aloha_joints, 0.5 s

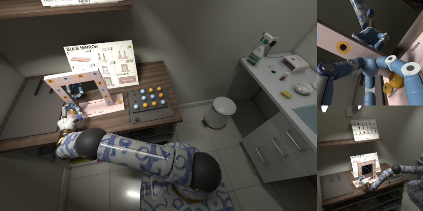R joints -68 77 2 64 -113 75 -36, 517 552 119, 100 9 1, 1 1 -100, 23, tips 0 -19 146, 17 10 146, -17 10 146. Torso joints 582. Base. Head -10 55. Camera 11 139 756, 56 -10 -82, -17 -99 0
[-1.181, 1.339, 0.034, 1.115, -1.965, 1.309, -0.630, 0.16, 0.000, -0.019, 0.146, 0.017, 0.010, 0.146, -0.017, 0.010, 0.146, 0.582, 0.000, 0.000, 0.000, -0.171, 0.964]

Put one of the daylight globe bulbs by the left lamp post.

[-1.177, 1.343, 0.031, 1.107, -1.967, 1.303, -0.633, 0.07, 0.000, -0.016, 0.145, 0.014, 0.008, 0.145, -0.014, 0.008, 0.145, 0.582, 0.000, 0.000, 0.000, -0.169, 0.964]
